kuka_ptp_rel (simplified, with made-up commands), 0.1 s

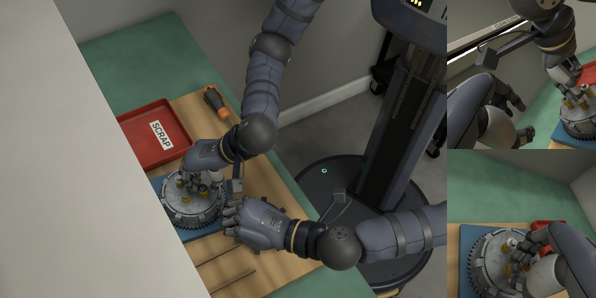R joints 29 10 -30 90 -16 -110 83, 557 -209 111, 0 0 -100, 43 -90 0, 20, tips 16 29 125, 24 64 125, 6 64 125, -10 40 66, -22 40 58. L joints 50 14 -58 62 117 -39 -75, 612 -91 181, 15 -60 -79, -19 76 -62, 13, tips 15 -27 124, 15 -66 125, 7 -43 74, -10 -40 66, -21 -39 60. Torso joints 857. Base. Camera 999 203 1117, -44 -36 -82, -63 78 0

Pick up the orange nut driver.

R: PTP_REL {A1 0.08, A2 0.04, A3 0.07, A4 0.29, A5 0.02, A6 -0.29, A7 -0.16}
R: GRIP(19.8)
L: PTP_REL {A1 0.00, A2 0.01, A3 -0.04, A4 0.07, A5 -0.04, A6 0.06, A7 0.07}
